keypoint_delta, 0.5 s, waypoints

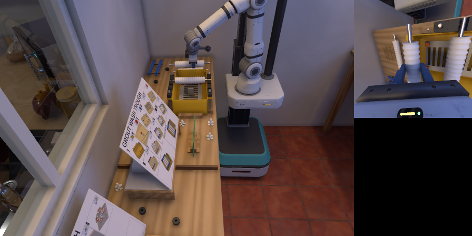R 41 769 1334, 2 90 44, -4 44 -90, 39. Base. Camera 964, -5 67 74, 100 8 0

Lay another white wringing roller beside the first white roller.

R492511348505468527504477556 B500500500
